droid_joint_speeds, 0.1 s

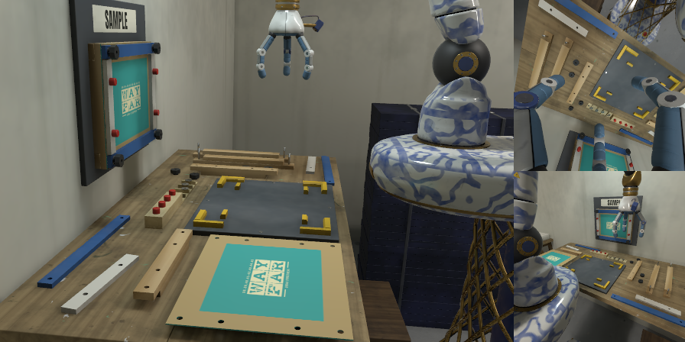R joints 5 14 -22 104 6 64 -119, 437 -165 289, -1 1 -100, 0 100 1, 108, tips 0 -64 147, 52 30 147, -52 30 147. Torso joints 575. Base. Camera 360 1117 384, 11 -96 -27, -99 -12 3

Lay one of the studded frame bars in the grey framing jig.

[0.33, 0.55, 0.04, -0.33, 0.28, -0.17, -0.40, 0.36, 0.000, 0.026, 0.000, -0.027, -0.016, 0.000, 0.027, -0.016, 0.000, 0.000, 0.000, 0.000, 0.00]
